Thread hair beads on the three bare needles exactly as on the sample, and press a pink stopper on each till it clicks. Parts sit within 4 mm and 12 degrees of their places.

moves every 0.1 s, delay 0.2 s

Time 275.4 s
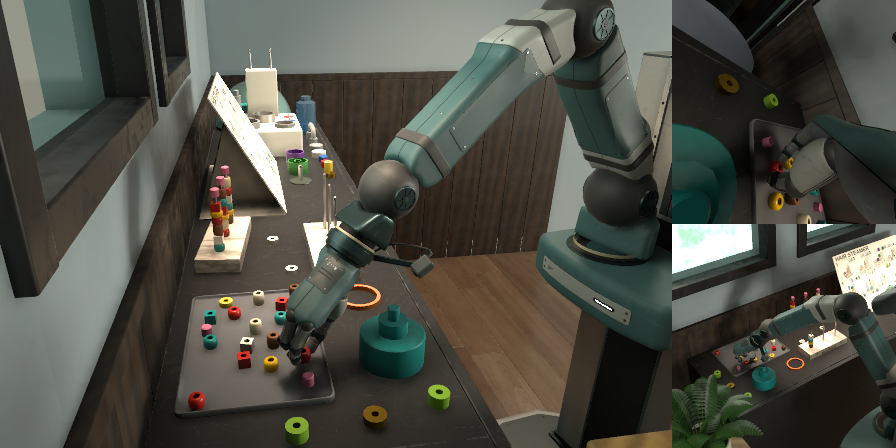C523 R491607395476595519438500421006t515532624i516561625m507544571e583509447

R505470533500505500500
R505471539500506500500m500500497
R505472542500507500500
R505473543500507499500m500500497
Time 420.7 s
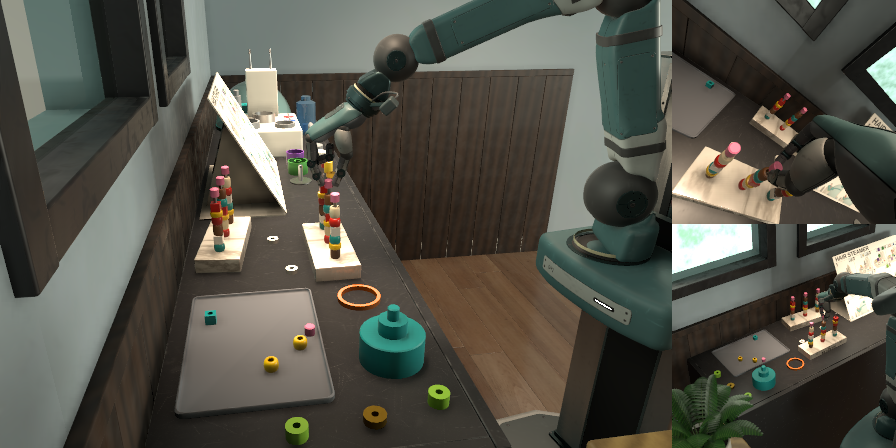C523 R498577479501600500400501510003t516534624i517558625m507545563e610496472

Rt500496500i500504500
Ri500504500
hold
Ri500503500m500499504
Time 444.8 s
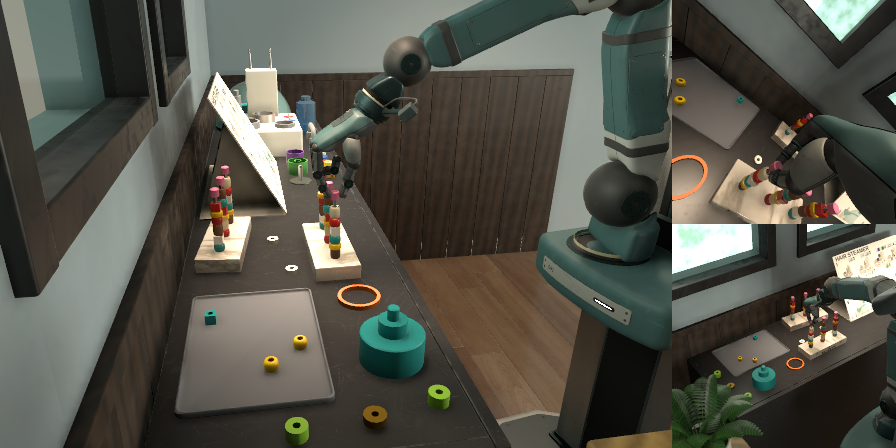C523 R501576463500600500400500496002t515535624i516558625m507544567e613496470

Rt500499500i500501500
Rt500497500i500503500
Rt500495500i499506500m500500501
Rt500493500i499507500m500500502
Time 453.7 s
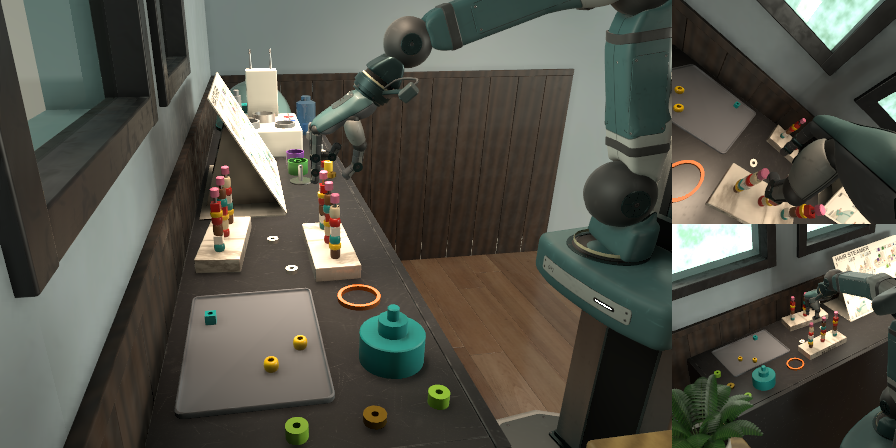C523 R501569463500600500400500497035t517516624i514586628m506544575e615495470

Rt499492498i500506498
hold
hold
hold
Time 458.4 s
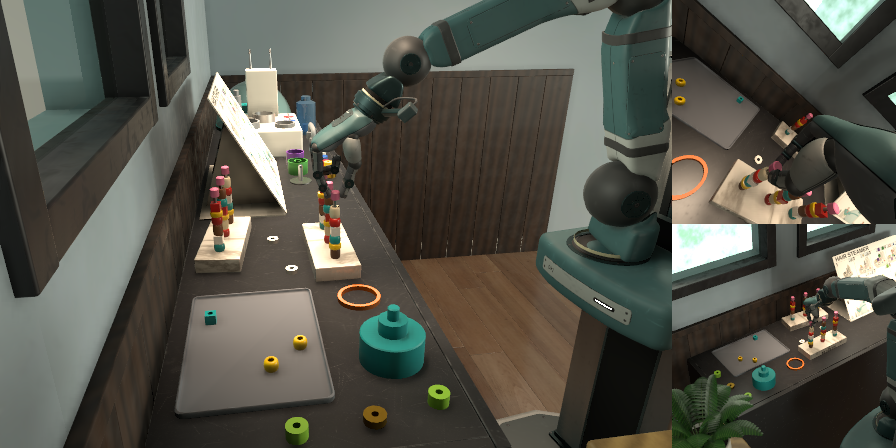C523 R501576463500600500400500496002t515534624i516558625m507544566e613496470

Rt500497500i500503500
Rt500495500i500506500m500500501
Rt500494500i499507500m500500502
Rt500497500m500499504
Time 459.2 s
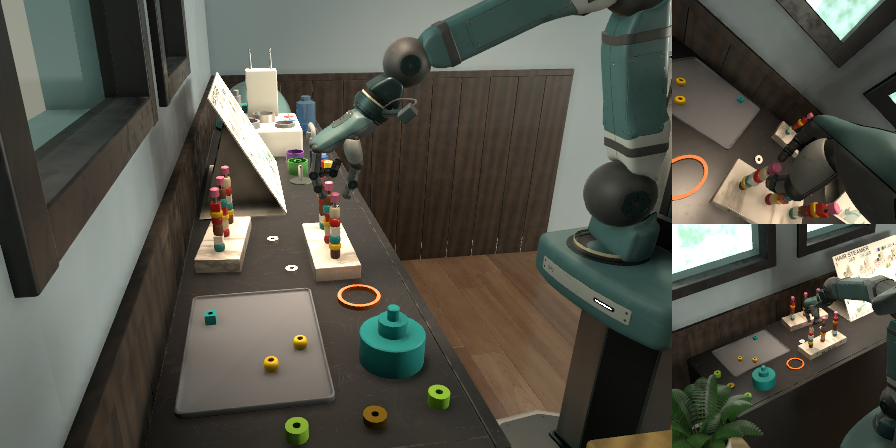C523 R501577463500600500400500496013t515527624i515566626m507543572e613496470

hold
R500496500500500502500t500493500i500507500
R501493500500500505500t500485500i500515500
R502491501499501506500i500513500
R502491501498502506500
R502491501497504505500
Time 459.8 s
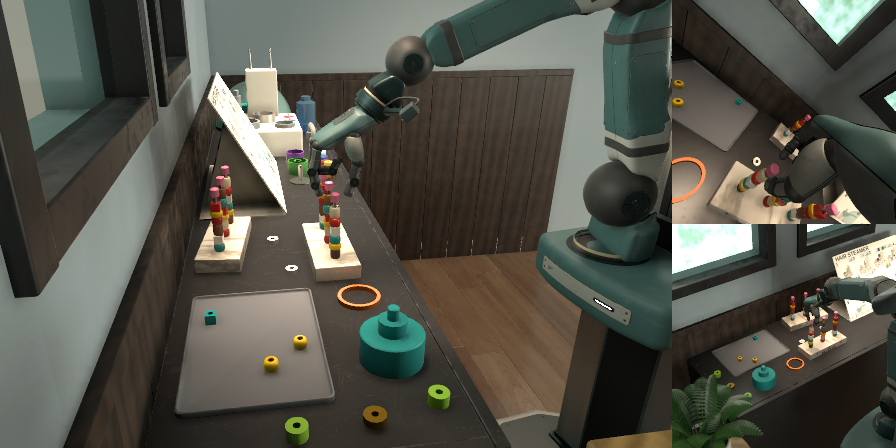C523 R501575463496600500400496496023t515521624i515574626m507543574e615495470

R503492502495506505500
R503492503494507506500
R503493502495506506500
R502495501497503504500
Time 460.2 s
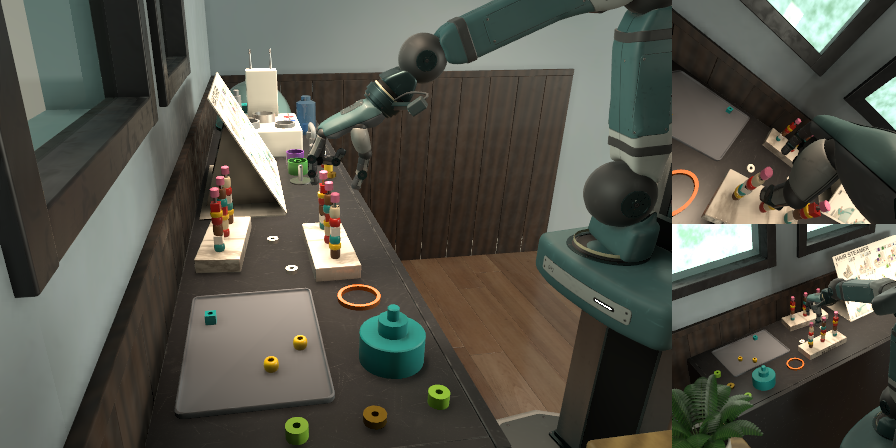C523 R501571463488599496401488503035t515512624i515581626m507543574e620495470

hold
hold
hold
Rt505502501i500504500m499500502
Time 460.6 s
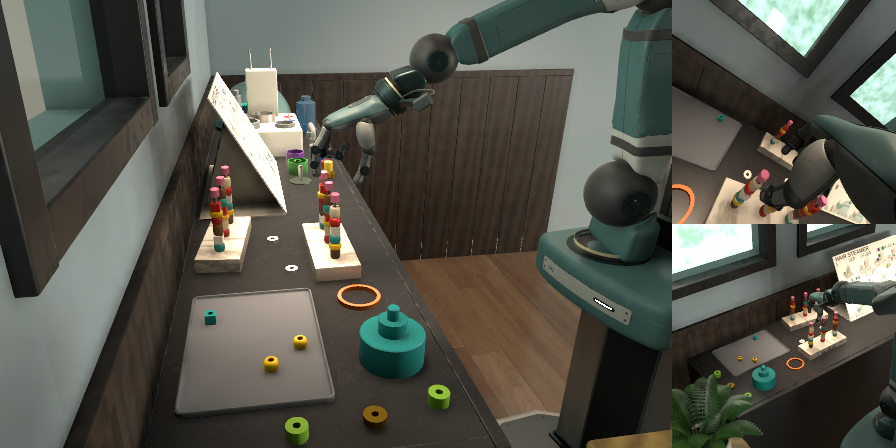C523 R502569463482598492402482509035t515512624i515581626m507543574e624495471

Rt529516499i502519498m499501516
Rt549540487i506542488m497531546
Rt548560469i508547480m498583542
Rt520568456i509535480m499600512
Rt491556461i506518486m501573485
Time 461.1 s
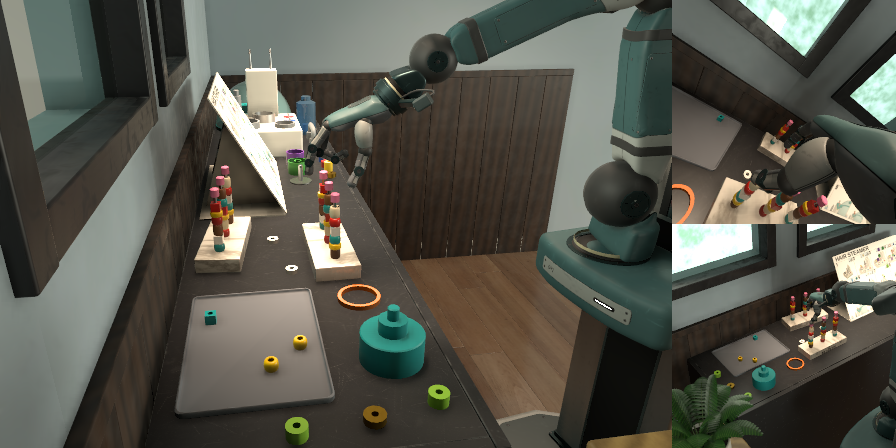C523 R502569463482598492402482509032t545528623i517603623m505547597e624495471

Rt484532477i503509492m501530482
Rt492510493i500501500m500507494
Rt497494506i494478517m499482511
Rt493479513i491445527m499434516
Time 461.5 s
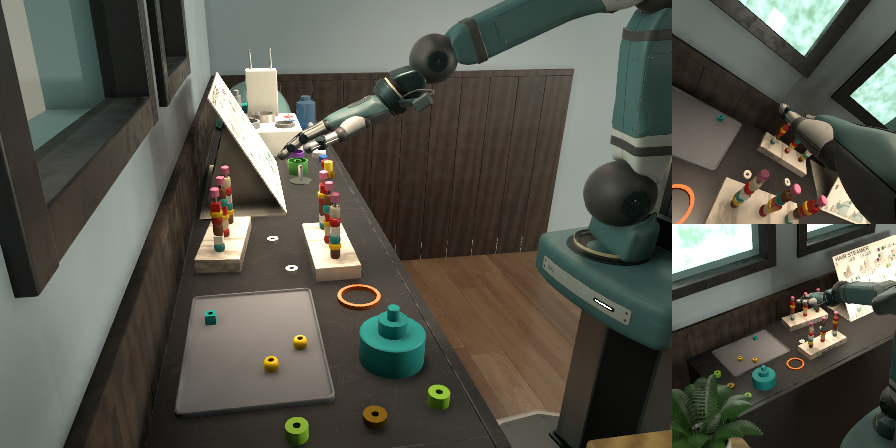C523 R502569463482598492402482509028t563600575i526639602m504646609e624495471

Rt482465512i493422520m501404484
Rt470457502i498433505m503423457
Rt472463494m502465457
Rt481476495i501485497
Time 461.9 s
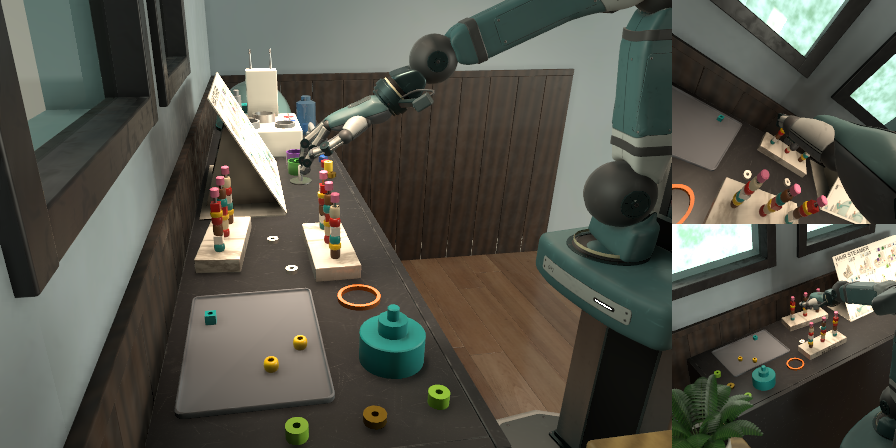C523 R502569463482598492402482509000t551583588i517588628m504578621e624495471

Rt491490496i500495499m500498493
Rt495498497m500500495
R500502500t497499497
R500506500i500498500
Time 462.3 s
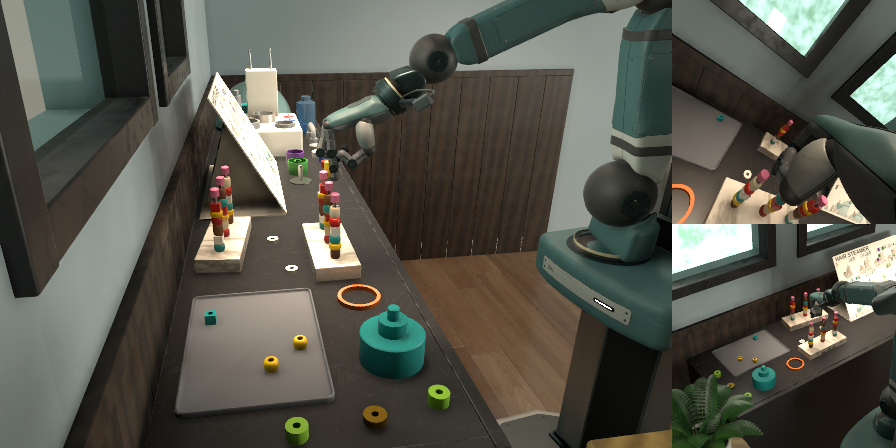C523 R502569463482598492402482509000t524545584i517549625m506543578e624495471

R500508501i500500501
R500508501
R500509500
R500509500499501500500i500499500
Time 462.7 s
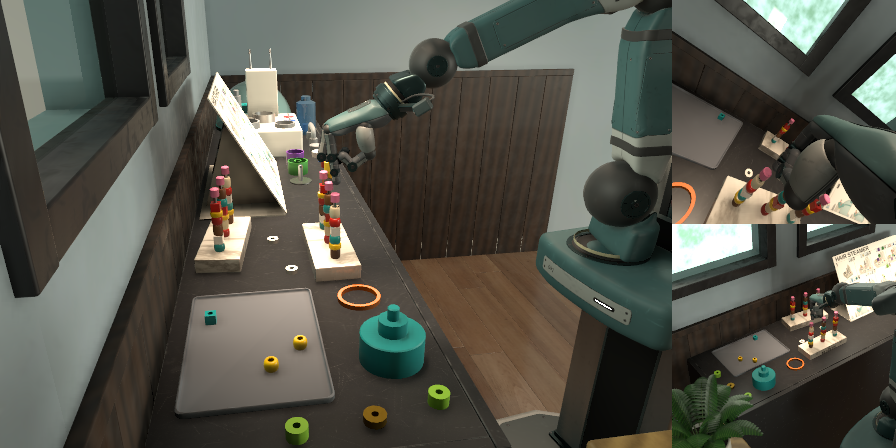C523 R502571464482598492402482509000t521545581i517547624m506544574e623495471

R500509500i500498500
R501509500i500499500
R501511500i500501500
R501514500
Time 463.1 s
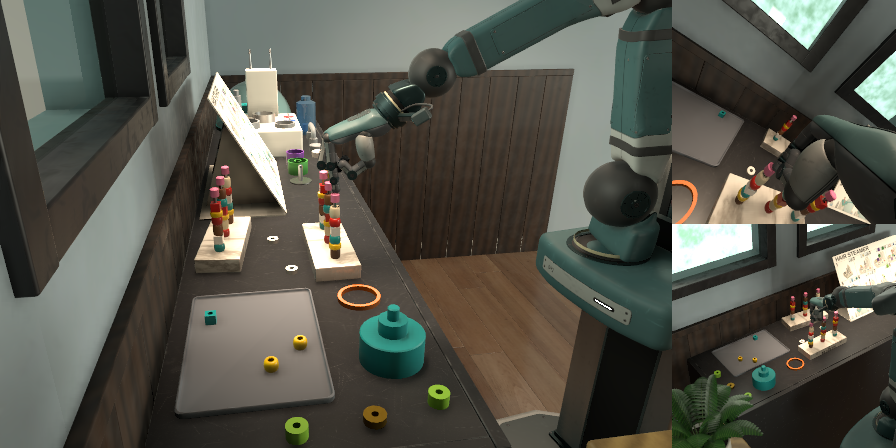C523 R502574464481598491402482510000t521544581i517547624m506544574e622495471

R501515500
Ri500501500
hold
hold
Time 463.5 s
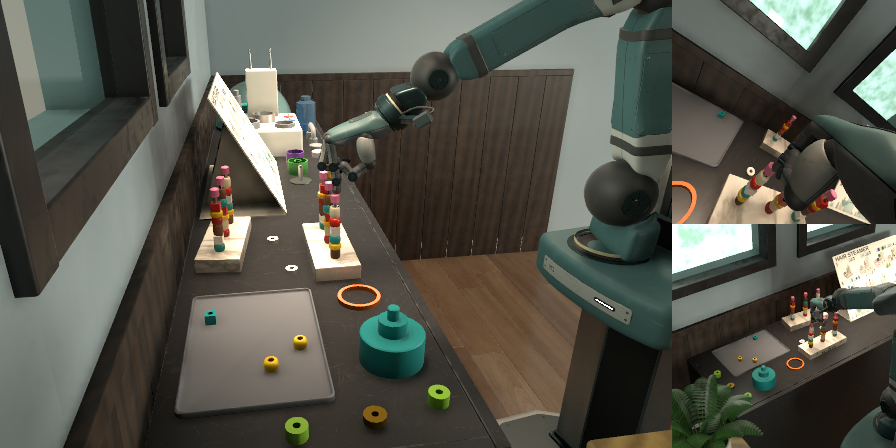C523 R502575464479597491402480510000t521544580i518547624m506544574e622495471

R501508500
R500502500
R500495500
R500487500501499498500
R503474500502498496500i500501500
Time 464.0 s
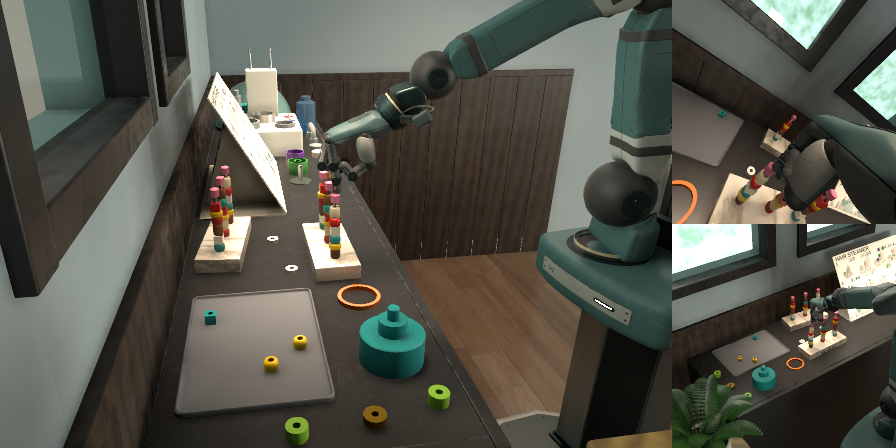C523 R502575464481598491402482510000t521544580i518546624m506544574e622495471

R505465500504496494500
R507460499505494492500
R508460499505494492500i500501500
R506467500504495492500
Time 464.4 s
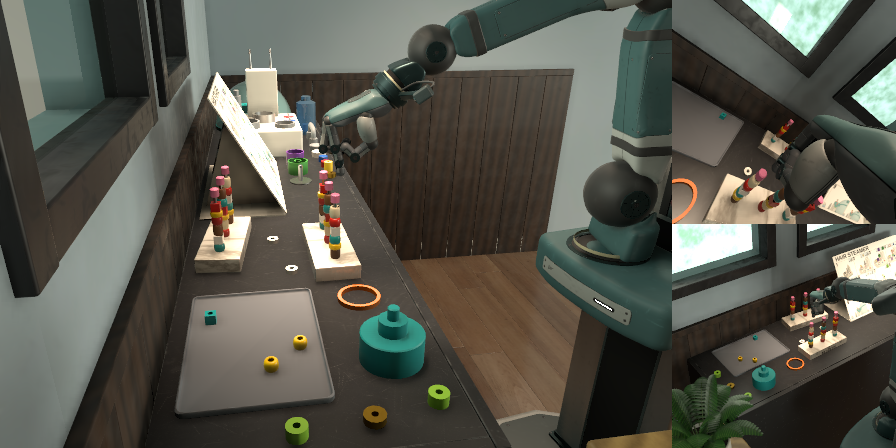C523 R503565464487599494401487506000t521544580i518545624m506544574e625495471

R504477500503496493500
R501489499502498495500i500501500
hold
R500500500500500500500
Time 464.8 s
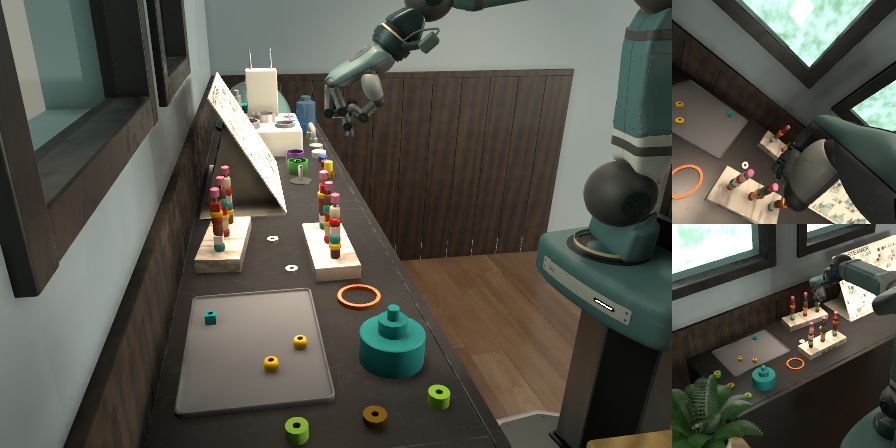C523 R507551464498600499400498498000t521544580i518545623m506544574e625495471

hold
Ri499505502
R500500500t500501507i498513504m500500504
Rt498493527i498529505m499505522
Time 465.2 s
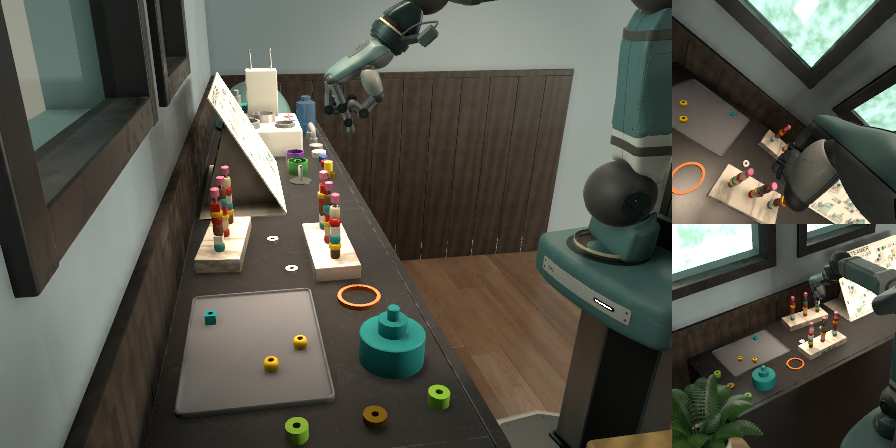C523 R507550464500600500400500498000t521544580i518545623m506544574e624495471

Rt496470542i501540503m498528544
Rt495447533i503545498m498551543
Rt497456516i501535495m499554525
Rt498473501i503520496m500532506
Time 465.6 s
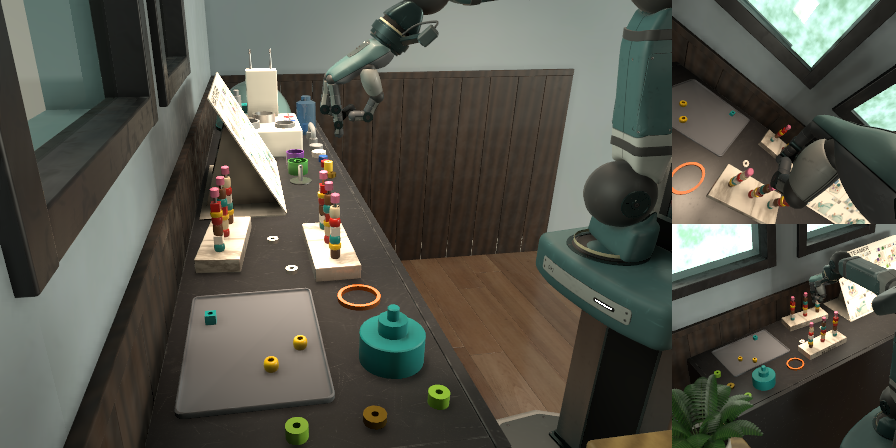C523 R507550464500600500400500498009t519536609i516570629m505550600e624495471

Rt499489498m500517500
hold
Rt500497499m500504500
hold
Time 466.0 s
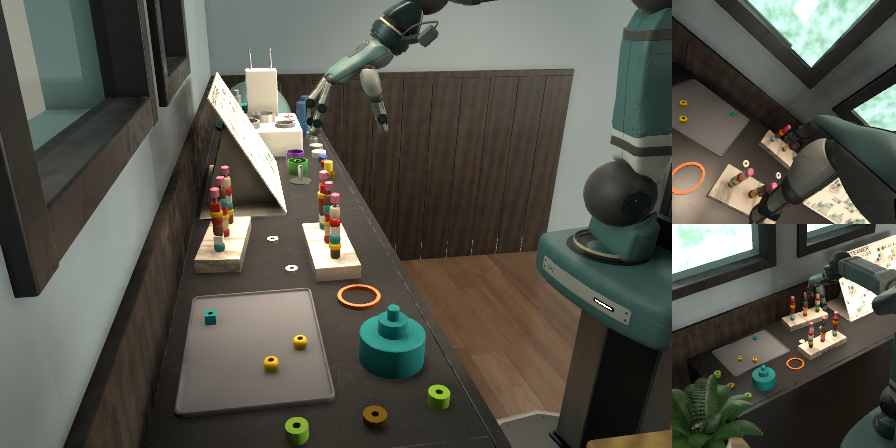C523 R507550464500600500400500498096t515491624i520604625m504602625e624495471

hold
hold
hold
hold
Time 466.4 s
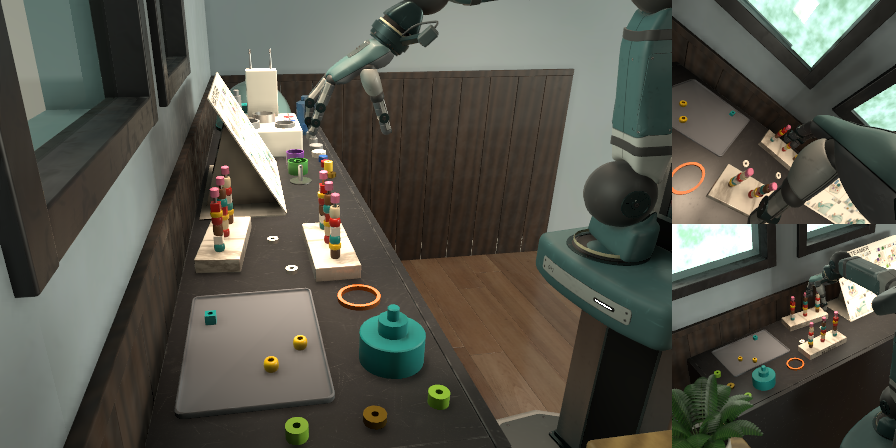C523 R507550464500600500400500498096t515488623i521605624m504606625e624495471

hold
hold
hold
hold
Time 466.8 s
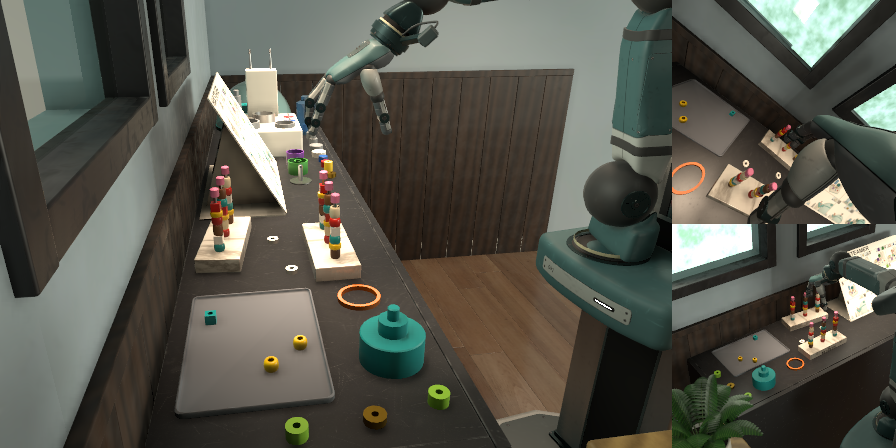C523 R507550464500600500400500498096t515488623i521605624m504606625e624495471

hold
hold
hold
hold
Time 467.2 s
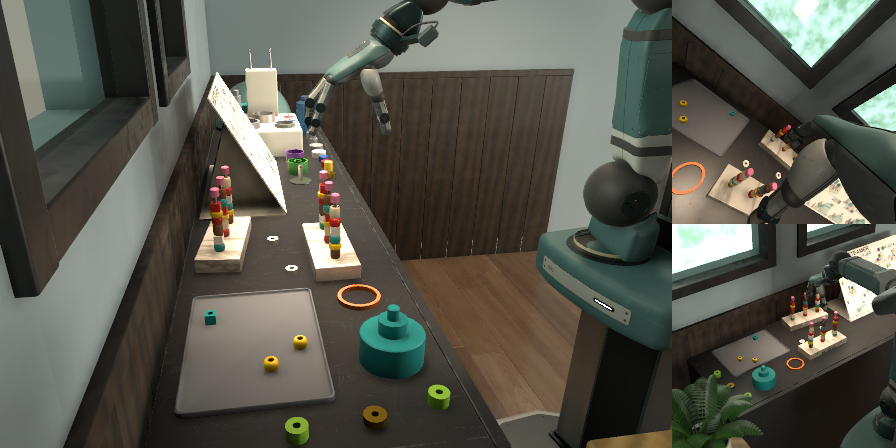C523 R507550464500600500400500498096t515488623i521605624m504606625e624495471

done
